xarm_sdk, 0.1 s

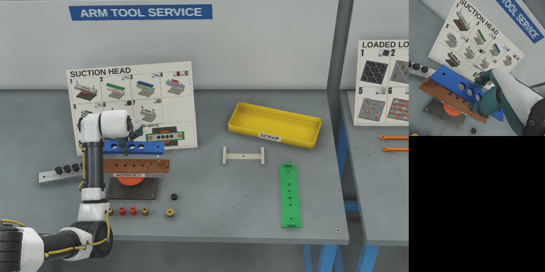R 571 -337 183, 1 0 -100, 100 -2 1, 38, tips 15 20 124, 23 73 125, 7 73 125, -10 42 56, -22 42 51. Base. Camera -596 -681 1379, 71 6 -70, 4 -100 -5
arm.set_servo_cartesian([570.8, -337.4, 182.8, 179.2, -0.3, 89.1])
arm.set_gripper_position(338)
arm.move_thumb(15.1, 19.7, 124.3)
arm.move_index(23.3, 72.8, 125.1)
arm.move_middle(6.8, 72.8, 125.4)
arm.move_ring(-10.3, 42.0, 55.8)
arm.move_little(-21.9, 41.5, 50.9)
base.move(0.0, 0.0, 0.0)

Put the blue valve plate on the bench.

arm.set_servo_cartesian([587.1, -366.7, 195.9, 179.3, -0.3, 86.6])
arm.set_gripper_position(206)
arm.move_thumb(17.3, 47.5, 116.4)
arm.move_index(21.7, 57.3, 121.2)
arm.move_middle(6.1, 57.3, 120.2)
arm.move_ring(-10.5, 42.2, 55.7)
arm.move_little(-21.4, 41.5, 50.7)
base.move(0.1, 0.1, 0.0)
